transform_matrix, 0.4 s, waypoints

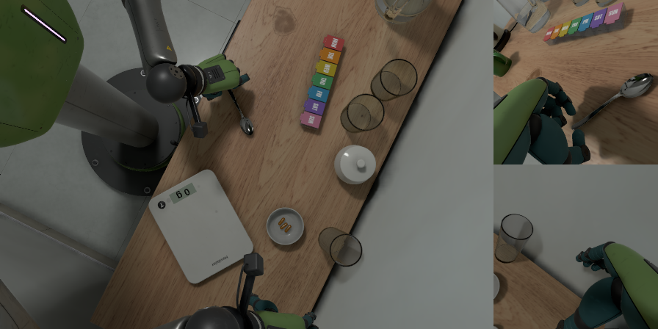R 605 -227 233, 0 0 -100, 100 0 0, 96, tips 15 -12 123, 21 106 124, 4 106 125, -13 107 122, -28 104 102. L 348 140 18, 0 0 -100, -69 -73 0, 11, tips 17 -28 106, 18 -66 108, 6 -43 74, -10 -40 66, -21 -39 60. Camera 470 -39 976, -2 4 -100, 93 36 0
right matrix: -0.001 1.000 -0.001 0.605 1.000 0.001 0.001 -0.227 0.001 -0.001 -1.000 0.233; gripper: 0.096; thumb: 0.015 -0.012 0.123; index: 0.021 0.106 0.124; middle: 0.004 0.106 0.125; ring: -0.013 0.107 0.122; little: -0.028 0.104 0.102
left matrix: 0.727 -0.687 -0.005 0.348 -0.687 -0.727 0.002 0.140 -0.005 0.002 -1.000 0.018; gripper: 0.011; thumb: 0.017 -0.028 0.106; index: 0.018 -0.066 0.108; middle: 0.006 -0.043 0.074; ring: -0.010 -0.040 0.066; little: -0.021 -0.039 0.060

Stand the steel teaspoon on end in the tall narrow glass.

left matrix: 0.726 -0.687 -0.004 0.346 -0.687 -0.727 0.004 0.156 -0.006 0.000 -1.000 -0.008; gripper: 0.012; thumb: 0.017 -0.029 0.105; middle: 0.006 -0.043 0.075
